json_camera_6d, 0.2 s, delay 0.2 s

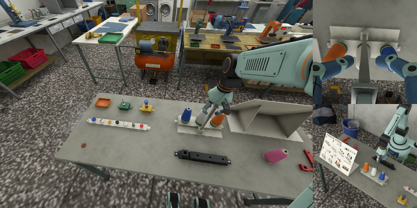R 271 29 570, 3 61 79, -81 -45 37, 40, tips 0 -28 147, 24 14 147, -24 14 147. Base. Camera 1483, 0 -65 -76
{"arm": {"position": [0.271, 0.029, 0.570], "rotation": [-0.579, 0.655, -0.486, -0.815, -0.445, 0.371], "gripper": 0.040, "thumb": [0.000, -0.028, 0.147], "index": [0.024, 0.014, 0.147], "middle": [-0.024, 0.014, 0.147]}, "base": [0.000, 0.000, 0.000]}

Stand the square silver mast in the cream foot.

{"arm": {"position": [0.271, 0.038, 0.564], "rotation": [-0.769, 0.521, -0.370, -0.638, -0.590, 0.495], "gripper": 0.040, "thumb": [0.000, -0.028, 0.147], "index": [0.024, 0.014, 0.147], "middle": [-0.024, 0.014, 0.147]}, "base": [0.000, 0.000, 0.000]}
